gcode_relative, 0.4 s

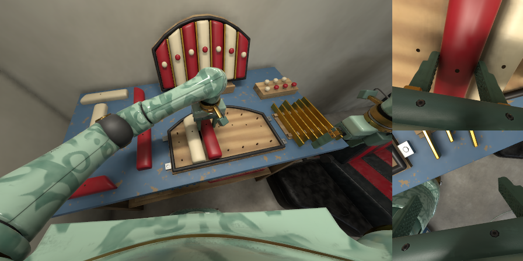R 333 -459 105, 1 -1 -100, -1 -100 1, 110. L 468 -61 41, 0 0 -100, -17 99 0, 52. Base. Head -3 57. Camera 165 -4 482, 54 -3 -84, -5 -100 0

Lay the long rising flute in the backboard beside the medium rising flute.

T2 G91 G1 X0.6 Y0.5 Z-3.3 A0.0 B0.0 C0.0 S66.6
M100 (base) 0.1 -0.2 0.0
